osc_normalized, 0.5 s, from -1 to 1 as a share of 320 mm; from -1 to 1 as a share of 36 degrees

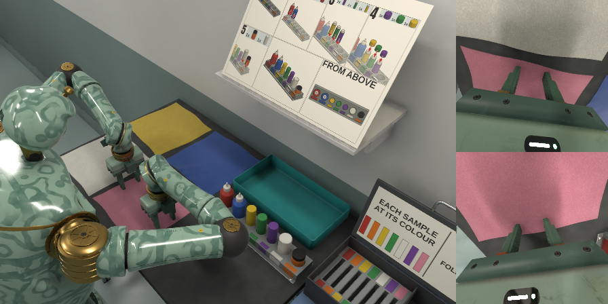R 389 -111 14, 0 0 -100, 100 -6 0, 45. L 401 102 13, 0 1 -100, 100 -5 0, 46. Base. Camera 11 -803 962, 51 55 -66, 73 -68 0

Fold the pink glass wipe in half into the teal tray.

[0.000, 0.000, 0.003, -0.001, 0.002, 0.013, 0.30, 0.000, 0.000, 0.009, 0.000, 0.000, 0.000, 0.31, 0.000, 0.000, 0.000]
